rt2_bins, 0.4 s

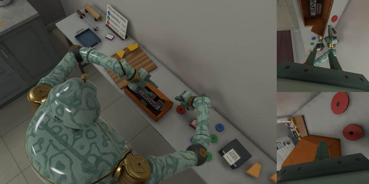R 572 -160 108, 11 71 -70, -11 -69 -72, 0. L 432 -59 312, 30 -65 -70, 85 -14 50, 39. Base. Camera -5 -308 1227, 37 29 -88, 60 -80 -1

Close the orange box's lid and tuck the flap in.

0 122 151 100 128 128 130 255 134 128 103 126 106 130 178 128 128 128
